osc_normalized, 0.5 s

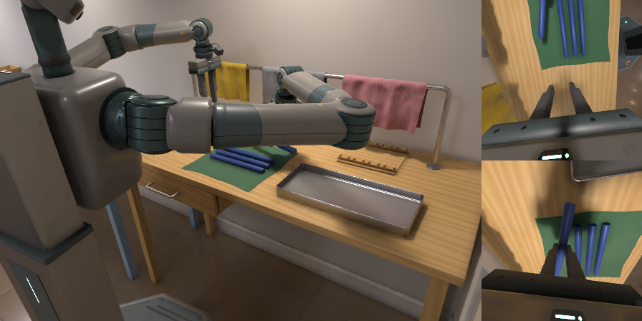R 603 -263 865, 13 32 -94, -92 38 0, 20. L 625 8 979, 0 0 -100, -99 13 0, 40. Base. Camera -428 -751 1419, 75 46 -48, 48 -87 -8

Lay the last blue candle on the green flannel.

[0.000, 0.319, -0.092, 0.006, -0.006, 0.295, 0.76, 0.001, 0.002, -0.001, 0.000, 0.000, 0.000, 0.37, 0.000, 0.000, 0.000]
